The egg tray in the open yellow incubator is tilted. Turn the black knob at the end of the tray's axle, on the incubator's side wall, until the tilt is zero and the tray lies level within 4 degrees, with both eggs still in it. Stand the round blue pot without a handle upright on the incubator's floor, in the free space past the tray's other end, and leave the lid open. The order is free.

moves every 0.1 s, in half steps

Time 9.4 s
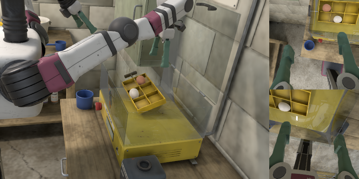C528 R531586478500600500530500405100e496551432 L458576522551579535561495421100e380535535

L500500500500500500460
R500498500 L508504506500502503460
R501492499501500499500 L523512517497506508460
R506486500503500497500 L542522534494514514500
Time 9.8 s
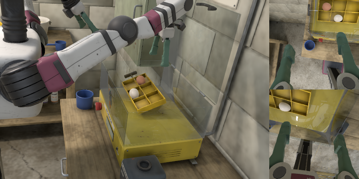C528 R531585477501600501530501405100e496550432 L461577524548582531559497419093e382534535

R508482503506500497500 L559536551493520518460
R510476504507500496500e503498492 L567548565490524515460
R510470501509500494500e507498490 L566554573487524510460
R508466500510500493500 L557560575486524503460
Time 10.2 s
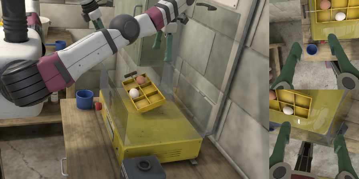C528 R533579478505600507530505405100e496548431 L475589539543589516544494410058e392537543

R507460499510500493500 L548564574486522494468
R507458499510502493500 L539566574485520487500
R504458499510500490500 L532570575485518482500
R506460497509500492500 L528576574486514474500e488608540
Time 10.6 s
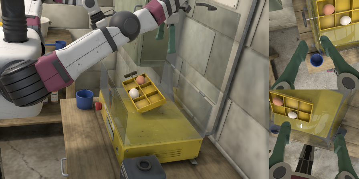C528 R535570478511598515530511405100e497545428 L483604555553585497529479406030e395554553

R509464497509500494500 L524580569487510470500e480614531
R507468499509500494500 L518586558490508465500
R503472497507500493500 L514592548492506460500
R501476496506500494500 L512592535493500456500
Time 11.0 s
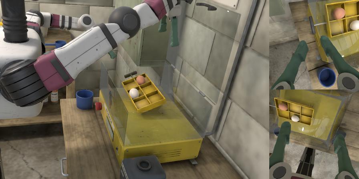C528 R536563477516597520531515406100e496542426 L486624568573567487515465408030e390582558

R501484499504500499500 L514586523496494453500
R501492499503500500500 L513568516499490459500
L510544507499488470500
L507524501499492482500
